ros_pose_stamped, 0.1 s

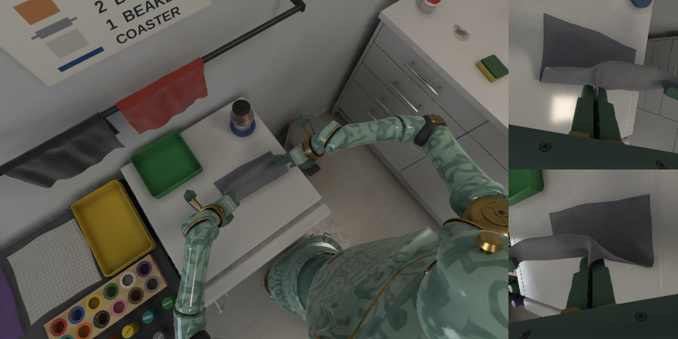R 485 -41 971, 30 53 -79, 11 -84 -53, 2. L 482 154 973, 30 -55 -78, -11 -83 55, 3. Base. Camera 299 198 1795, 25 -18 -95, -57 -82 0
right_pose: {position: {x: 0.4847, y: -0.0409, z: 0.9705}, orientation: {x: -0.946, y: -0.008, z: -0.162, w: 0.280}}
right_gripper: {position: 0.0020}
left_pose: {position: {x: 0.4820, y: 0.1543, z: 0.9729}, orientation: {x: 0.943, y: -0.008, z: 0.161, w: 0.292}}
left_gripper: {position: 0.0027}
base: {forward: 0.0000, left: 0.0000, turn_left: 0.000}

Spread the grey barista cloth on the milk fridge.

right_pose: {position: {x: 0.4744, y: -0.0426, z: 0.9601}, orientation: {x: -0.948, y: 0.027, z: -0.138, w: 0.284}}
right_gripper: {position: 0.0000}
left_pose: {position: {x: 0.4716, y: 0.1561, z: 0.9625}, orientation: {x: 0.945, y: 0.023, z: 0.137, w: 0.296}}
left_gripper: {position: 0.0040}
